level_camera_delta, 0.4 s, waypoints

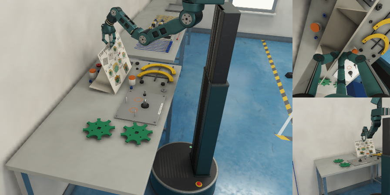R -232 788 1818, 8 100 -2, 97 -8 -21, 1, tips 0 -13 152, 6 3 151, -6 3 151. Base. Camera 1053, 1 56 83, 100 -2 0

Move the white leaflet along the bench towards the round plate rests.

R536479493501500499506t500518490i481489486m519489486 B500500500
